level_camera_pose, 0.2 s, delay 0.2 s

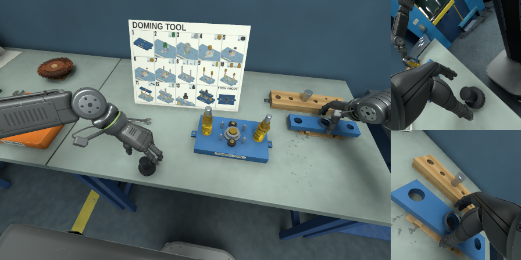R 459 505 412, 0 100 -1, 16 1 99, 73, tips 12 -3 105, 20 82 106, 5 82 105, -8 34 55, -18 33 50. L -150 473 257, 0 100 0, -96 0 29, 78, tips 12 6 105, 20 -84 106, 6 -84 106, -8 -34 55, -18 -33 50. Base. Head 9 53. Camera 552, 0 80 60, 100 0 0
R615626353500600499516501599073t500500500i500500500m500500500r500500500l500500500 L463618314500600500404500529078t500500500i500500500m500500500r500500500l500500500 B500500500 E500500

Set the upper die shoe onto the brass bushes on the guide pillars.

R615630353500600500516500599073m500500501 Lt500501500r500500499
